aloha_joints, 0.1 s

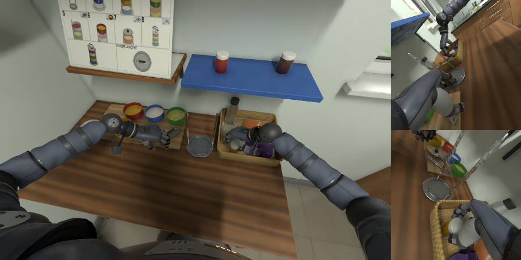R joints 36 36 -53 93 53 -54 -7, 539 -117 74, 0 1 -100, 67 75 1, 36, tips 15 18 124, 24 67 125, 6 71 125, -10 43 56, -22 42 51. L joints 25 59 -44 102 98 -51 -58, 458 218 113, 6 -17 -98, -29 94 -18, 40, tips 15 -20 125, 21 -75 125, 4 -75 125, -13 -75 122, -28 -77 109. Torso joints 793. Base. Head 8 52. Camera 125 10 698, 61 9 -79, 14 -99 0
[0.443, 1.028, -0.761, 1.774, 1.712, -0.882, -1.004, 0.42, 0.015, -0.020, 0.125, 0.021, -0.075, 0.125, 0.004, -0.075, 0.125, -0.013, -0.075, 0.122, -0.028, -0.077, 0.109, 0.630, 0.627, -0.925, 1.631, 0.931, -0.939, -0.116, 0.38, 0.015, 0.018, 0.124, 0.024, 0.067, 0.125, 0.006, 0.071, 0.125, -0.010, 0.043, 0.056, -0.022, 0.042, 0.051, 0.793, 0.000, 0.000, 0.000, 0.140, 0.908]

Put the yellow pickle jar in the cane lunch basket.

[0.442, 1.028, -0.761, 1.775, 1.712, -0.881, -1.005, 0.42, 0.015, -0.020, 0.125, 0.021, -0.075, 0.125, 0.004, -0.075, 0.125, -0.013, -0.075, 0.122, -0.028, -0.077, 0.109, 0.627, 0.622, -0.930, 1.623, 0.918, -0.936, -0.116, 0.22, 0.016, 0.044, 0.117, 0.022, 0.056, 0.121, 0.005, 0.058, 0.121, -0.011, 0.044, 0.055, -0.021, 0.041, 0.052, 0.793, 0.000, 0.000, 0.000, 0.142, 0.908]
